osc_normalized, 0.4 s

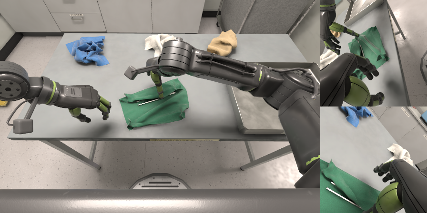R 457 17 895, 0 0 -100, 94 35 0, 96, tips 15 -11 123, 22 105 125, 4 105 126, -13 94 123, -27 86 109. L 321 203 894, 0 -1 -100, -34 94 -1, 35, tips 15 -21 124, 24 -72 125, 6 -72 125, -10 -40 66, -21 -39 59. Base. Head 0 58. Camera 91 2 1327, 53 0 -85, 0 -100 0

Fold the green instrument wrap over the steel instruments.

[0.009, 0.003, -0.028, 0.000, 0.000, 0.000, -0.75, 0.001, 0.060, 0.004, 0.000, -0.070, 0.007, 0.001, -0.069, 0.000, -0.008, -0.007, -0.007, 0.002, 0.001, 0.003, 0.000, 0.000, 0.000, 0.000, 0.000, 0.000, 0.27, 0.000, 0.000, 0.000, 0.000, 0.000, 0.000, 0.000, 0.000, 0.000, 0.000, 0.000, 0.000, 0.000, 0.000, 0.000, 0.000, 0.000, 0.000, 0.000, 0.000]
